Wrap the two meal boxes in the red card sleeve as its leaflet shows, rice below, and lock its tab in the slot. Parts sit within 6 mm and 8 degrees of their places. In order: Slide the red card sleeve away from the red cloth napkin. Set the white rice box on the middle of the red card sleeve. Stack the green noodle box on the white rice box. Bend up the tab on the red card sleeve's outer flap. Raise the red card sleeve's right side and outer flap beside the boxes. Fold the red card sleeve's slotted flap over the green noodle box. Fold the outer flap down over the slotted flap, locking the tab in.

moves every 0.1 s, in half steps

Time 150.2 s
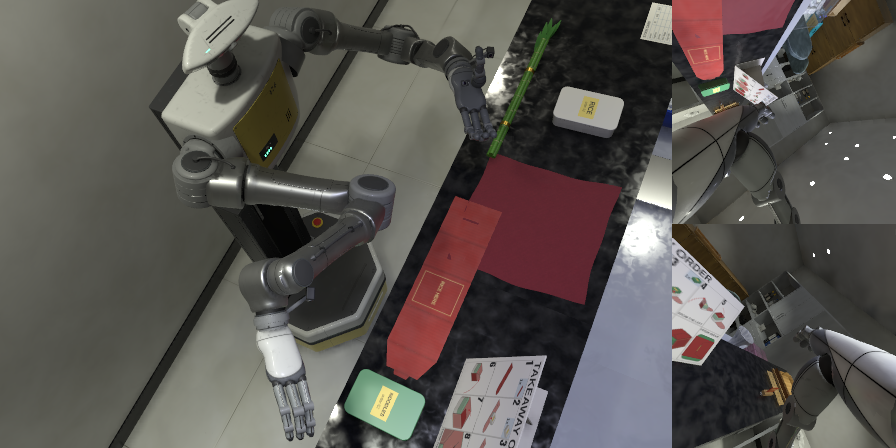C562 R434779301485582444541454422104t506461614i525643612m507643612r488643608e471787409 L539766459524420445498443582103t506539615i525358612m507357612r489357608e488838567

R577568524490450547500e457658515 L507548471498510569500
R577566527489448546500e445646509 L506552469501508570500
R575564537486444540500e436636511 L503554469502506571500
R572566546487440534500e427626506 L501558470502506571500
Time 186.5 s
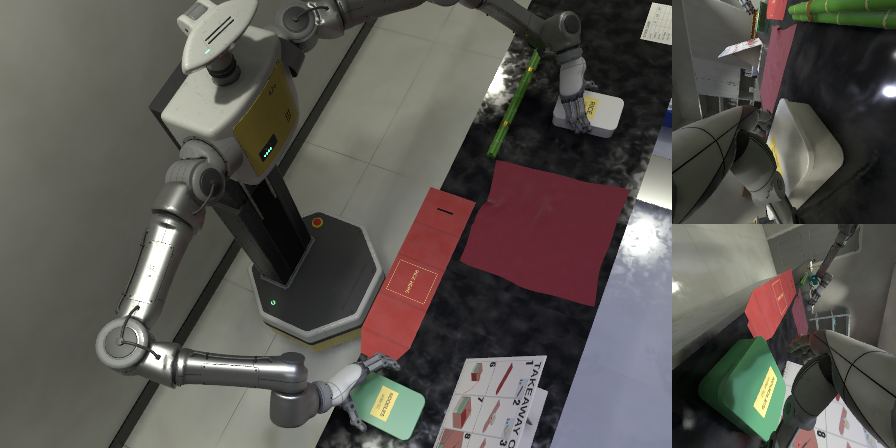C562 R467843315558576471548497588104t507477626i525625627m507626627r489626623e349774330 L614855505559577474536503593103t507523626i525375627m507374627r489373623e520778557

Lt500496501i500504502m500503502r500504503
Lt501495502i500506504m500505504r500506504
Lr500506504
Lt500496502i500500499m500505503r500506503
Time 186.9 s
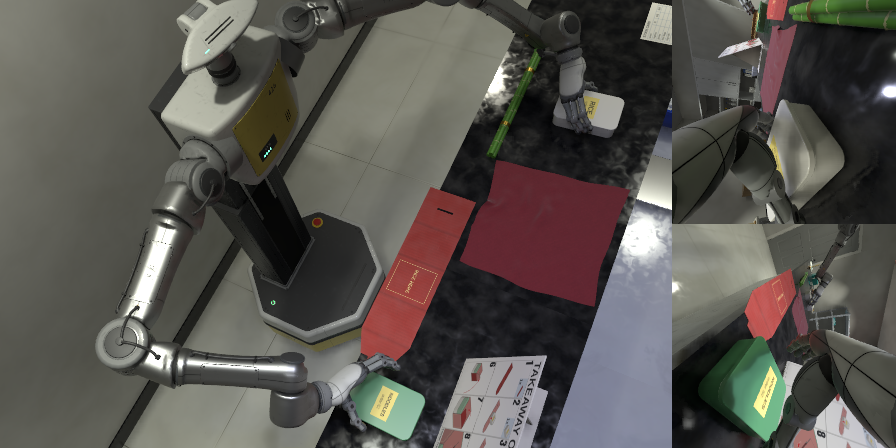C562 R467843315558576471548497588104t507477626i525625627m507626627r489626623e349774330 L614855505559577474536503593103t508518628i525379630m507379631r489379627e520778557

Li500499499m500506503r500506503
Lm500506503r500506503
Lt500497502m500505503r500505503
Lt500497502i500499500m500505502r500504502
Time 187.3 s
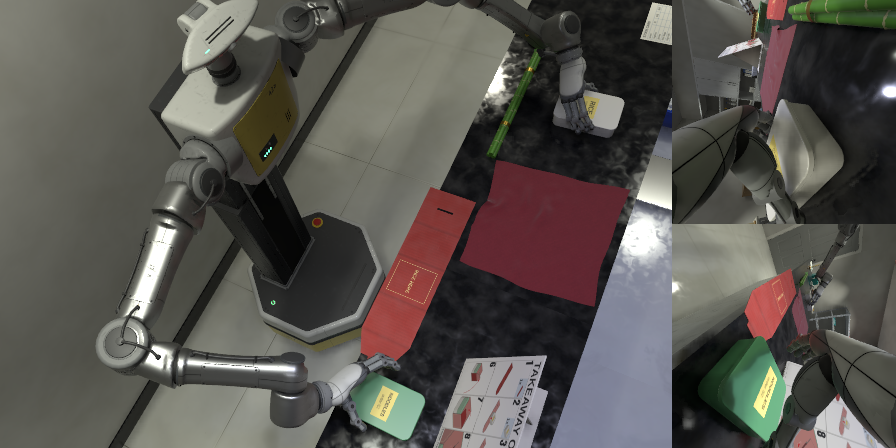C562 R467843315558576471548497588104t507477626i525625627m507626627r489626623e349774330 L614855505559577474536503593103t508516630i525377629m506385634r489385630e520778557

Lt500496502m500505501r500499500
Lt500500499m500505500r500499499
Lt500497500i500504501m500501500r500502501
Lt500489503i500508503m500503501r500503501
Lt500481504i500511504m500505501r500503501
